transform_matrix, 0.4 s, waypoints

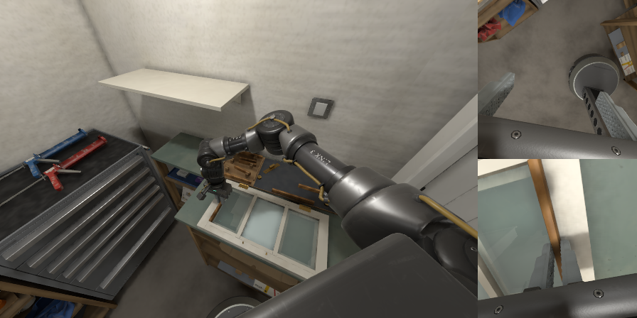R 534 -97 39, -5 -5 -100, 71 70 -7, 11. L 374 510 358, 0 0 -100, 0 -100 0, 110. Base. Head -21 43. Camera 128 -29 678, 68 -26 -68, -36 -93 0
right matrix: -0.703 0.709 -0.050 0.534 0.711 0.702 -0.049 -0.097 0.001 -0.070 -0.998 0.039; gripper: 0.011
left matrix: 1.000 0.000 0.000 0.374 0.000 -1.000 -0.001 0.510 0.000 0.001 -1.000 0.358; gripper: 0.110
base: 0.000 0.000 0.000
head: -0.365 0.750

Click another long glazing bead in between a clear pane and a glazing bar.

right matrix: -0.688 0.724 -0.051 0.535 0.726 0.686 -0.048 -0.099 0.001 -0.070 -0.998 0.047; gripper: 0.022
